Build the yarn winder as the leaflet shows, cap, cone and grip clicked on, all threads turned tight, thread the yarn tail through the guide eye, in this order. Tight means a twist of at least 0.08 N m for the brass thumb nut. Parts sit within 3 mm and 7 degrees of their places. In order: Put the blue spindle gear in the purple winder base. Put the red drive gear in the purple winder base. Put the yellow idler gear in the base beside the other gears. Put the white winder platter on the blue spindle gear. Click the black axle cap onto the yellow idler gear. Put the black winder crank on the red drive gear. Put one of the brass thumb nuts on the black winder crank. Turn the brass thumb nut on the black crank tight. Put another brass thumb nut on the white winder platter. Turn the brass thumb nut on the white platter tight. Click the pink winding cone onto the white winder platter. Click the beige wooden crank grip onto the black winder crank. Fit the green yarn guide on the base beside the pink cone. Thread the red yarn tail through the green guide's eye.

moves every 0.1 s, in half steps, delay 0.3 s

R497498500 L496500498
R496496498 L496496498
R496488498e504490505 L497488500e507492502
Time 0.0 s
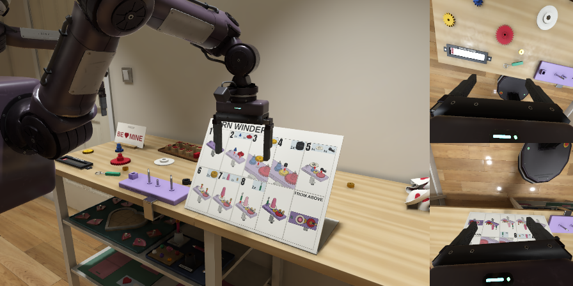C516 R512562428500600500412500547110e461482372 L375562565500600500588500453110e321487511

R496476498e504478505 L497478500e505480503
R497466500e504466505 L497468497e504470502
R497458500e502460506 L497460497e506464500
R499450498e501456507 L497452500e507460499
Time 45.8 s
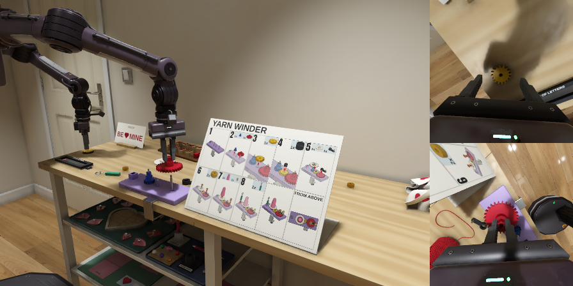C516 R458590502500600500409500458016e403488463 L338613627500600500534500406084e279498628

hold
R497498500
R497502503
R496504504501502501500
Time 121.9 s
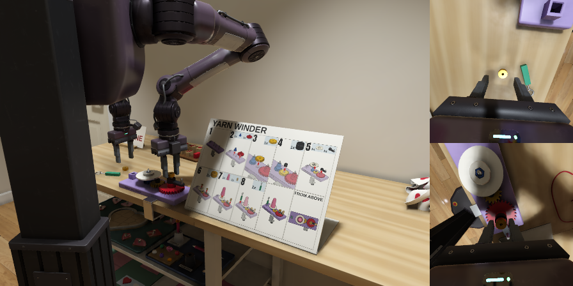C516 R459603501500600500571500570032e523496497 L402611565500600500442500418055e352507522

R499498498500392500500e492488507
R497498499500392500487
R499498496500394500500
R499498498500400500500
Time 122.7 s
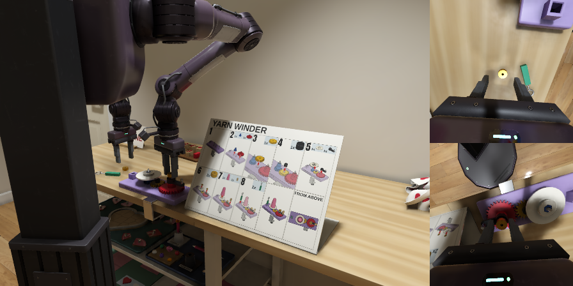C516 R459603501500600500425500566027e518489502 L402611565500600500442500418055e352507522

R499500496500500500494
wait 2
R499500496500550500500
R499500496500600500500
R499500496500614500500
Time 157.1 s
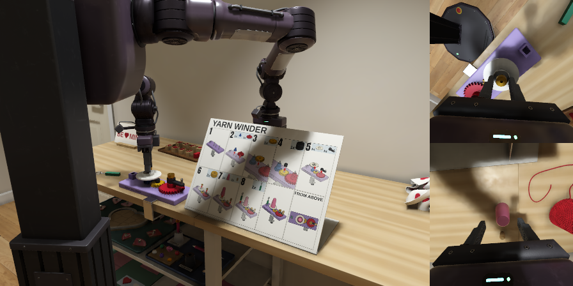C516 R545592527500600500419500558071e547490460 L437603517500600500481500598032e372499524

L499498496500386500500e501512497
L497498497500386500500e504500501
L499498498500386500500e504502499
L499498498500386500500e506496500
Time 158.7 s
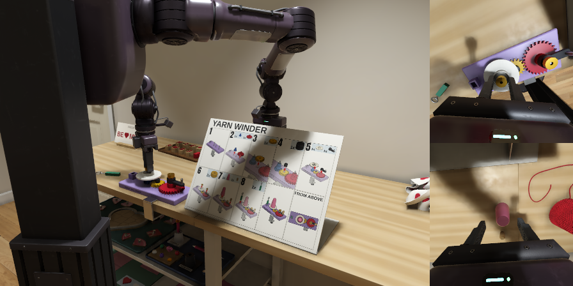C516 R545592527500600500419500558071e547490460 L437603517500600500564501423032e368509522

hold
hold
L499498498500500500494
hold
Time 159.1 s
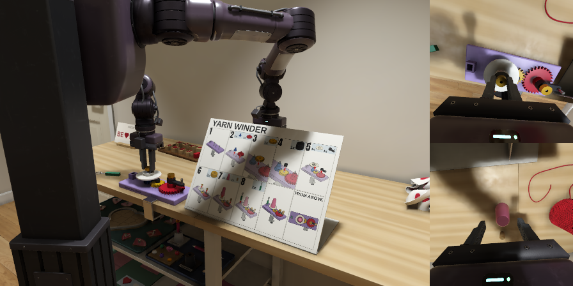C516 R544592527500600500419500558071e547490460 L437603517500600500589500455024e367511521

hold
L499498498500550500500
L499498498500598500500
L499498498500612500500e514466510
L499498498500612500500
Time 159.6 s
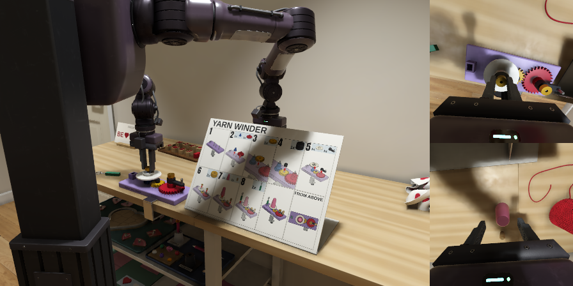C516 R544592527500600500419500558071e547490460 L437603517499600500581500442024e368510522

L499498498500614500500
L499498498500614500500e517464507
L499498498500614500500
L499498498500614500500e525458505
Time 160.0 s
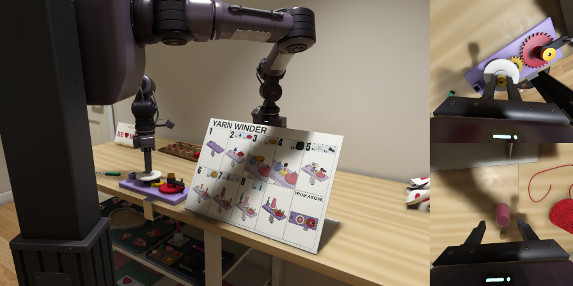C516 R544592527500600500419500558071e547490460 L437603517500600500519500402024e370504523

L499498498500614500500
L499498498500614500500
L499498498500614500500
L499498498500614500500e530460497
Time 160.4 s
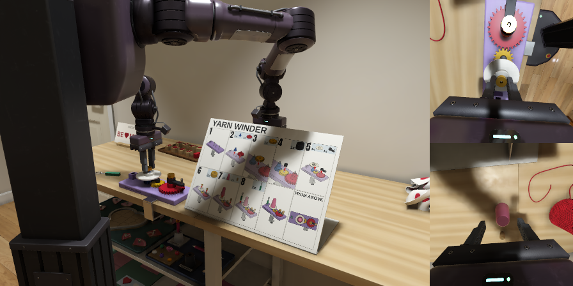C516 R544592527500600500419500558071e547490460 L437603517500600500436500423024e374496525

Re499496509 L500498500500612500500e518478496
L500498500500612500500e504500499
L500498500499614498500e500502500
L500498500499614498500e508494499
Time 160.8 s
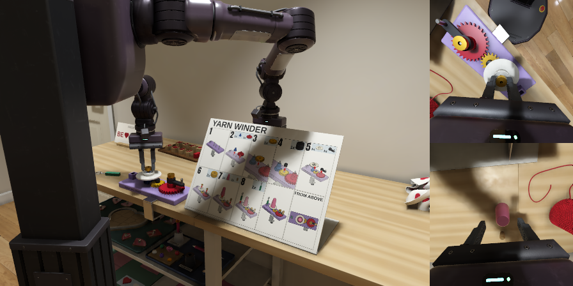C516 R544592527500600500419500558071e547490460 L437603517499600500400499500024e379487525

Re499506503 L500498500502614499500e506496498
Re497504505 L502498499502614499500e500506500
L502500499500612500500e499504498
L502500499499612498500e502500499
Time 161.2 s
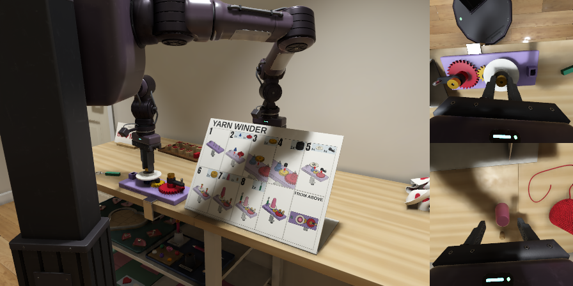C516 R544592527500600500419500558071e547490460 L436603517499600500436500577024e380486525

Re500502506 L501500497499614498500e504502499
Re499498504 L501500497500614500500e500504500
Re498500507 L501500497500614500500e500506500
Re497504505 L501500497500614500510e506496498
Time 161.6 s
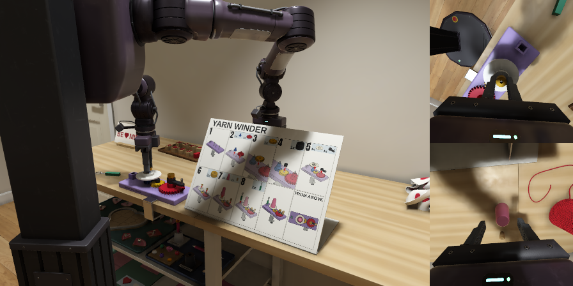C516 R544592527500600500419500558071e547490460 L436603517500600500529500596024e380486525

L501500497500614500509
L501500497500606500500
L499498498500564500500
L497498499500520500500
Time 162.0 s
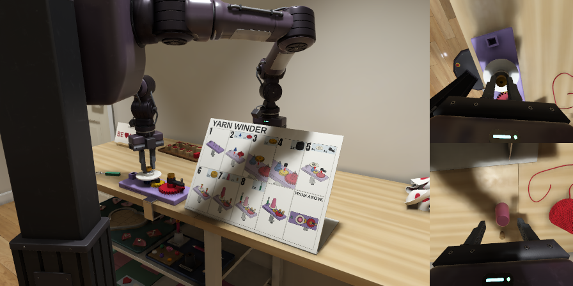C516 R544592527500600500419500558071e547490460 L436603517500600501587500549024e380485524

hold
hold
hold
hold
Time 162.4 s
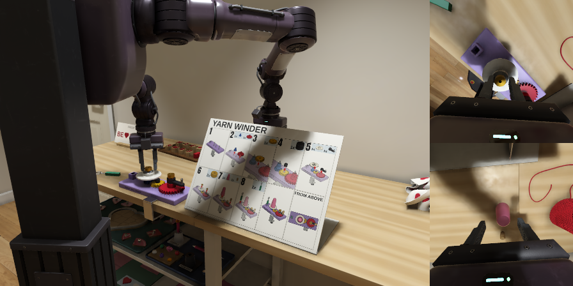C516 R545592527500600500419500558071e547490460 L437603517500600500599500511033e384481523

hold
L497498499500452500500
L497498499499404498500
L497500499499388498500
L497500499500386500500
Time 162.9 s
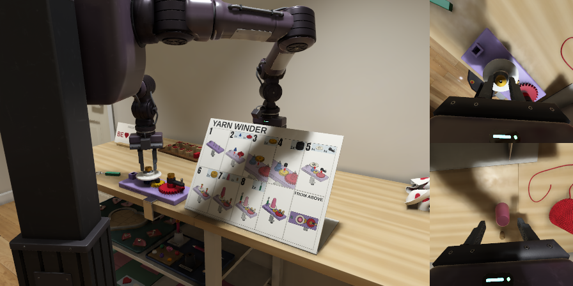C516 R545592527500600500419500558071e547490460 L437603517500600500599500511033e384481523

L497498497500388500500
L497498497500388500500
L497500499500386500500
L497500499502386499500
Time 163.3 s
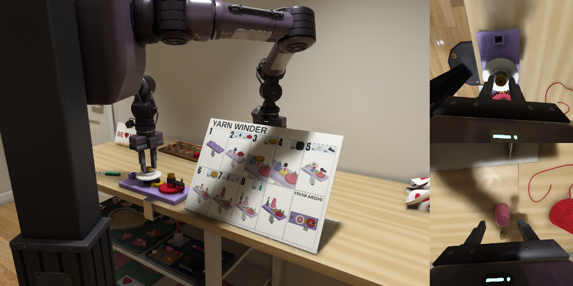C516 R544592527500600500419500558071e547490460 L437603517500600500561500579033e378489525

L497498499502388499500
L499498498500388500500
L499500498500386500500
L497500499500386500500
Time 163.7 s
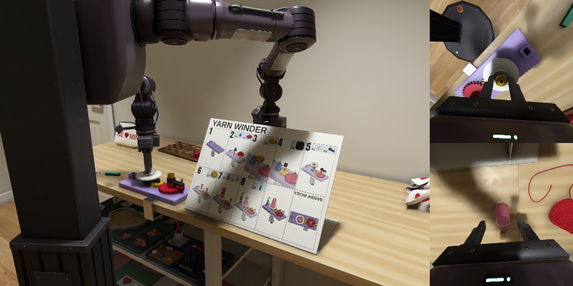C516 R545592527500600500419500558071e547490460 L437603517500600500478500598033e372498525

L497500497500388500500e496520495
L497498497500388500500e504504499
L499498498502388499500e504498501
L499498498502386499500e501506497
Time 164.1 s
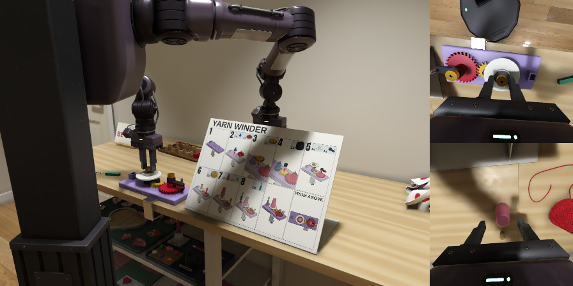C516 R545592527500600500419500558071e547490460 L437603517500600500407500536033e368507523

L497498499500386500500e504502499
L497500497500386500500e504502499
L499500498500388500500e502502499
L497498499499388498500e505492503
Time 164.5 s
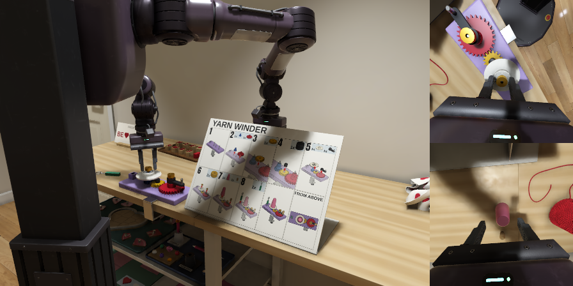C516 R545592527500600500419500558071e547490460 L437603517500600501408500462033e368508522

L497498499500386500500e503496501
L497500497500386500500e504502499
L499498496500388500500e504500499
L497498499500388500486e502502499
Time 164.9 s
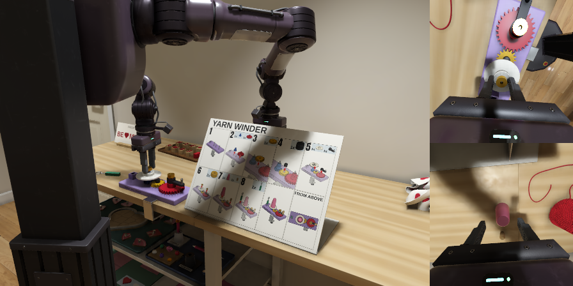C516 R545592527500600500419500558071e547490460 L437603517500600500470500405033e368507523

L497500499500386500500
L497498499502394499500
L497498499502434499500
hold
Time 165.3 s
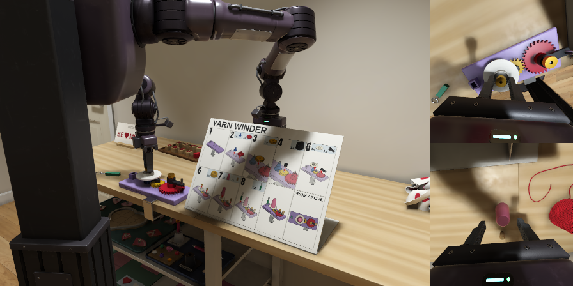C516 R545592527500600500419500558071e547490460 L437603517500600500563500422033e368509522

hold
L499498496500500500494
Le505492503
hold
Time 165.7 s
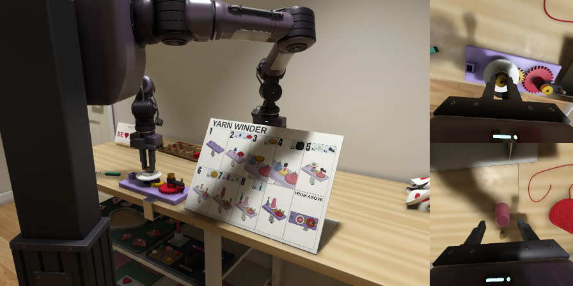C516 R544592527500600500419500558071e547490460 L437603517500600501588501453024e367512521

hold
L499498496500550500500
L499498496500598500500
L499498496500612500500
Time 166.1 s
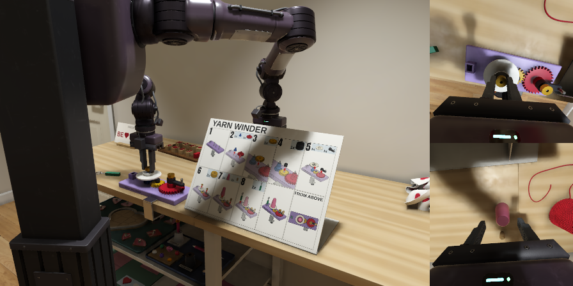C516 R545592527500600500419500558071e547490460 L437603517499600501588501453024e367511521

L499498496500614500500e518462511
L499498498500614500500
L499498498500614500500
L499498498500612500500
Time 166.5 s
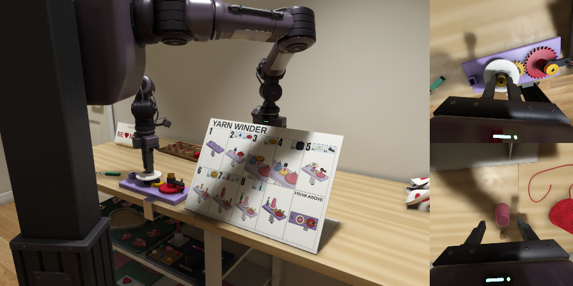C516 R544592527500600500419500558071e547490460 L437603517500600501548501412024e368507523

L499498498501612502500e527460504
L499498498501612502500
L499498498500614500500
L499498498500614500500e529460499
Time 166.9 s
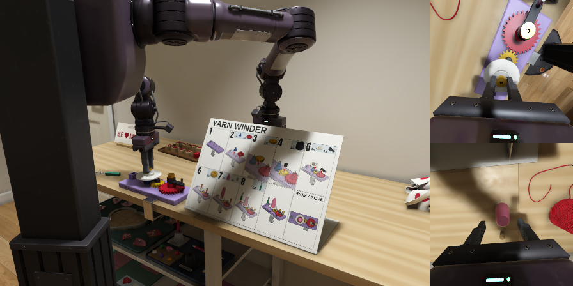C516 R544592527500600500419500558071e547490460 L437603517500600500463500407024e372499524

L500498500500612500500
L500498500500612500500e518476496
L500498500500614500500e506494498
L500498500500614500500e504502499
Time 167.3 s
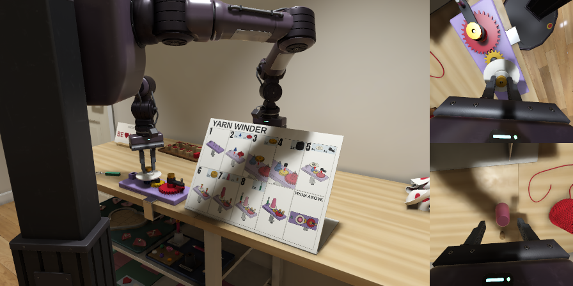C516 R544592527500600500419500558071e547490460 L437603517499600500405500469024e378490525

L500498500500614500500e504500499
L500498500499612498500e502498499
Re497504505 L502498499499612498500e498504501
L502498499502614499500e502506499
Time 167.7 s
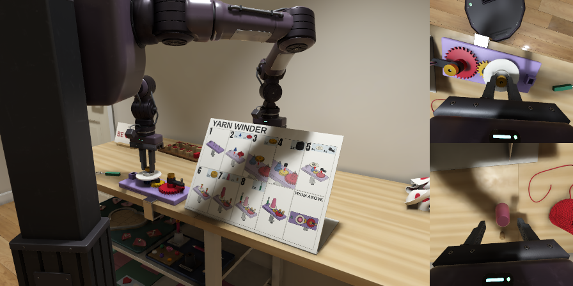C516 R544592527500600500419500558071e547490460 L436603517499600500422499562024e380486524

Re499496509 L502498499499614498500e504502499
L502498499499612498500e502498499
L501498497499612498500e502500499
Re497506505 L501498497500614500500e498508501
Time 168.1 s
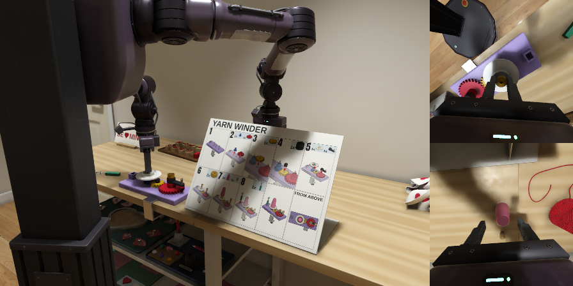C516 R544592527500600500419500558071e547490460 L436603517499600500497500600024e380486525

L501498497500614500510
L501500497499612498509e520478496
L501500497500606500500
L501498497500566500500
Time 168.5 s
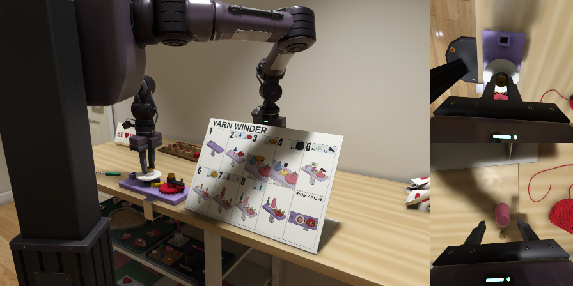C516 R544592527500600500419500558071e547490460 L436603517499600500567500574024e380486525

hold
L496500499500502500500
hold
hold
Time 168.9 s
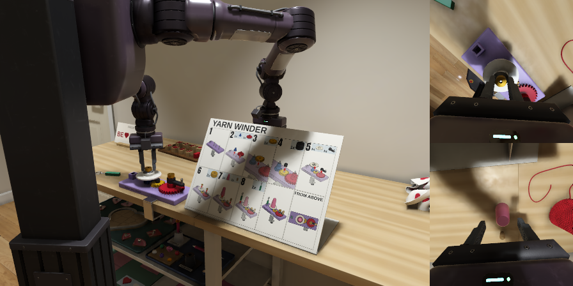C516 R545592527500600500419500558071e547490460 L437603517500600500599500510033e384481523

hold
hold
L499498498500452500500
L499498498500402500500
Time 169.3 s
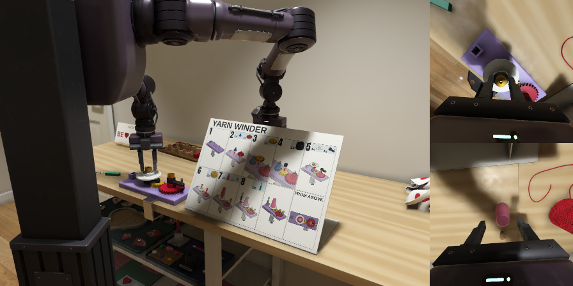C516 R544592527500600500419500558071e547490460 L437603517500600500599500511033e384481523

L497500499500388500500
L495498497500388500500
L497498497502386499500
L499500498502386499500
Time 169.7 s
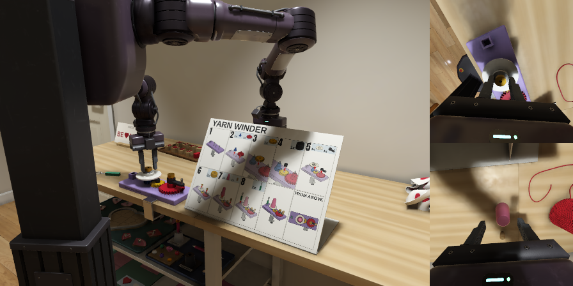C516 R545592527500600500419500558071e547490460 L437603517500600500583500555033e381485524

L497500499500388500500
L497498499500388500500
L497498499502386499500
L497498499502386499500
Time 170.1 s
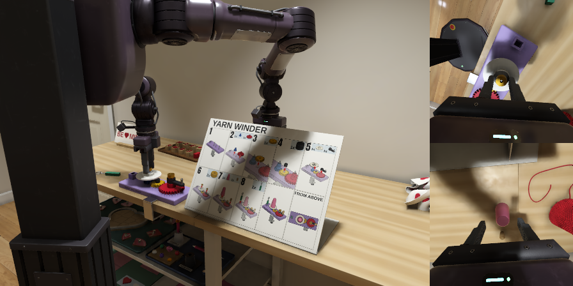C516 R544592527500600500419500558071e547490460 L437603517500600500511500599033e375494525

L497500499500388500500
L499500496500388500500
L499498496502386499500e494520494
L497498499502386499500e499506498
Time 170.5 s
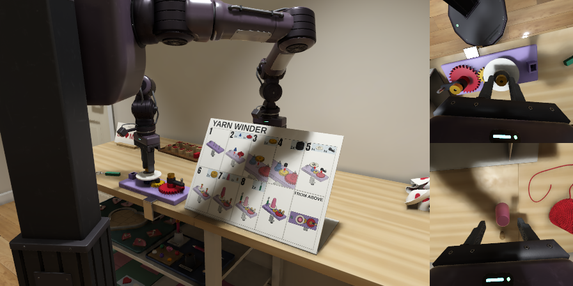C516 R544592527500600500419500558071e547490460 L437603517500600500423500564033e370505523

L497498499500388500500e504498501
L499500498500388500500e504498501
L499498498502386499500e504496501
L497498497500386500500e502500499
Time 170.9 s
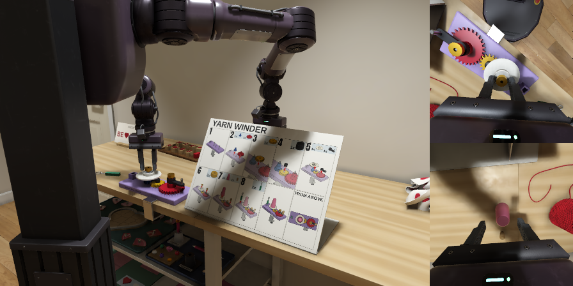C516 R544592527500600500419500558071e547490460 L437603517500600500400500493033e368508522

L497498499499386498500e501506497
L497500499500386500500e504502499
L497498497500388500500e504502499
L499498498502388499500e504498501
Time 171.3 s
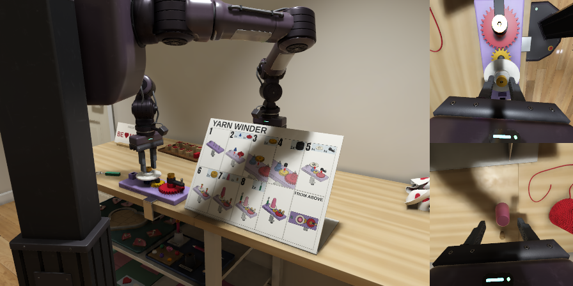C516 R545592527500600500419500558071e547490460 L437603517500600500451500413033e368508522

L499498498500386500500e507494502
L499498498499386498486e502502499
L497498499500386500500e501506497
L495500497500394500500e501506497
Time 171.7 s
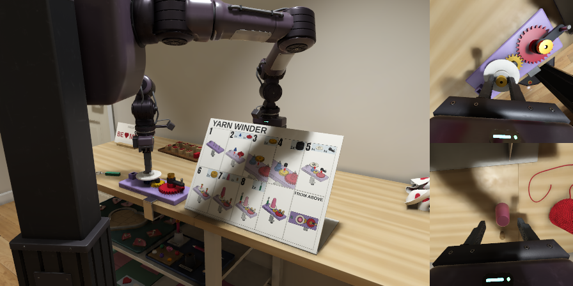C516 R544592527500600500419500558071e547490460 L437603517500600501524501403033e368508522

L497498497500436500500
L499498496499480498500
hold
L499498496500500500494
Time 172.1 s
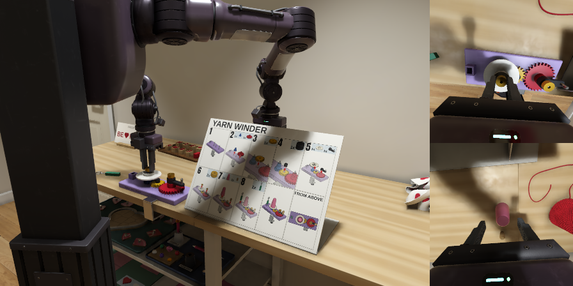C516 R545592527500600500419500558071e547490460 L437603517499600500587501450024e368508522

hold
hold
L499498496500548500500
L499498496500598500500e513472508
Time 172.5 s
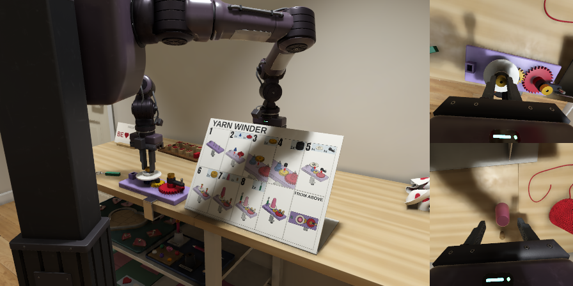C516 R544592527500600500419500558071e547490460 L437603517500600500589500453024e368509522

L499498496500614500500
L499498496500614500500e521462508
L499498498500614500500
L499498498500614500500
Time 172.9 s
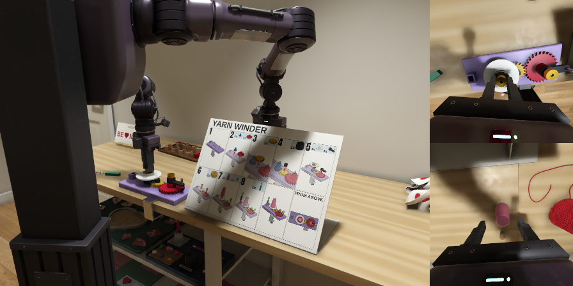C516 R545592527500600500419500558071e547490460 L437603517500600500548500412024e370504523

L499498498500612500500e527460504
L497498499500614500500
L497498499502614499500
L499498498502614499500e527462498
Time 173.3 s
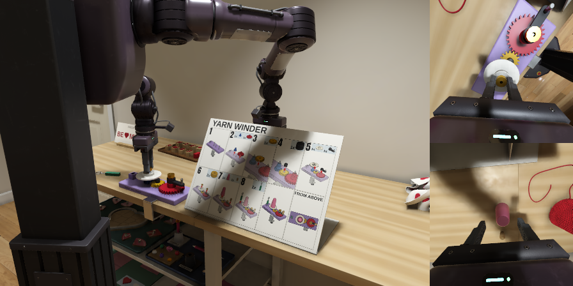C516 R544592527500600500419500558071e547490460 L437603517500600500463500407024e374495525

L500498500500612500500
L500500500500612500500e514488498
L500500500502614499500e504502499
L500500500502614499500e502504499
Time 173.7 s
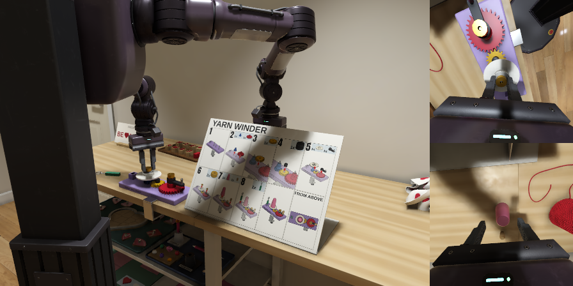C516 R544591527500600500419500558071e547490460 L437603517500600500409500459024e378489525

Re499504503 L500500500500614500500e500506500
L500500500500614500500e504502499
Re498498507 L500500500500614500500e504500499
Re497500505 L502500499499614498500e500502500
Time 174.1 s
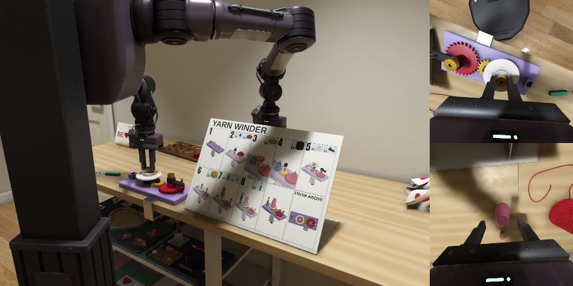C516 R544592527500600500418500558071e547490460 L436603517499600500410499544024e380486525

L502500499499612498500e502504499
L502500499501612497500e500506500
L502500499501614497500e502500499
L501500497500614500500e506500498
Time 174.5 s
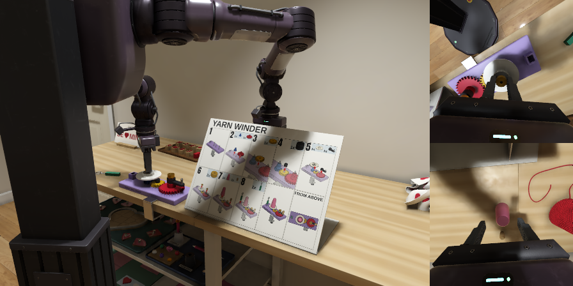C516 R544592527500600500419500558071e547490460 L436603517499600500476500597024e380486525

L501500497500614500500e504504499
Re499504503 L501500497500614500510e508494498
L501500497500614500508
L501500497500606500500
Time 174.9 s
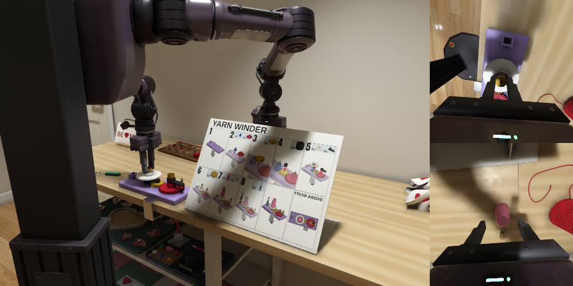C516 R544592527500600500419500558071e547490460 L436603517499600500560500580024e380486524

L501500497499564498500
L501498497499520498500
L497498499
hold
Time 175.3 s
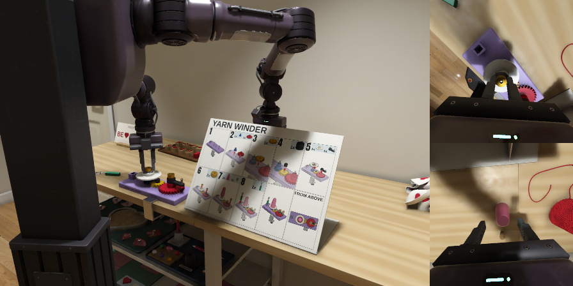C516 R545592527500600500419500558071e547490460 L437603517500600500599500511030e385480523

hold
L497500497500500500500
hold
hold
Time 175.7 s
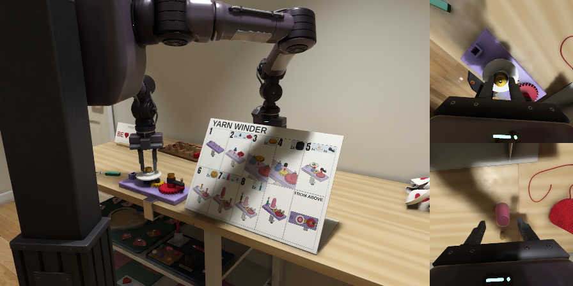C516 R545592527500600500419500558071e547490459 L437603517500600500600500509032e384480523

hold
L497498499500452500500
L497498499500402500500
L497498499500388500500
L497500499500388500500
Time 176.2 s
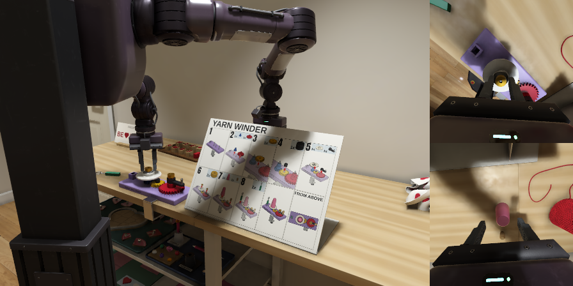C516 R545592527500600500419500558071e547490459 L437603517500600500600500509032e384480523

L497500499500386500500
L497498499502386499500
L499498498502386499500
L499500498500386500500
